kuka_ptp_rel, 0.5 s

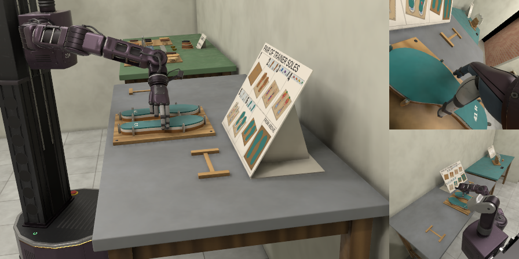R joints 94 36 -119 52 71 -73 94, 622 -388 41, -5 -1 -100, 33 -94 -1, 81, tips 13 -8 104, 20 86 105, 5 87 105, -8 34 52, -18 33 48. Torso joints 603. Base. Camera 1021 -1685 502, -21 92 -34, 98 21 -5

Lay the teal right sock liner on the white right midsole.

PTP_REL {A1 6.78, A2 2.87, A3 0.02, A4 0.64, A5 1.32, A6 -3.64, A7 -6.05}
SET_thumb({thumb_x -0.1, thumb_y -2.9, thumb_z -1.4})
SET_index({index_x 0.0, index_y 2.3, index_z -1.1})
SET_middle({middle_x 0.0, middle_y 3.3, middle_z 0.0})
SET_ring({ring_x 0.0, ring_y -0.3, ring_z 3.0})
SET_little({little_x -0.4, little_y 0.1, little_z 1.0})
